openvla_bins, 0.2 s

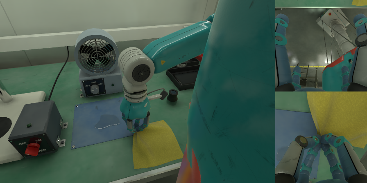R -7 113 463, -1 80 60, -40 55 -73, 0, tips 0 -7 123, 7 0 123, 0 6 123, -7 0 123. L -224 -147 -13, 0 79 62, 50 -53 68, 126, tips 0 73 123, 73 0 123, 0 -73 123, -73 0 123. Camera 408, 0 -79 -62

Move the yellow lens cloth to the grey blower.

109 123 136 128 128 128 0 128 128 128 128 128 128 128 128 128 128 128 128 128 128 128 128 128 128 255 128 128 128 128 128 128 128 128 128 128 128 128
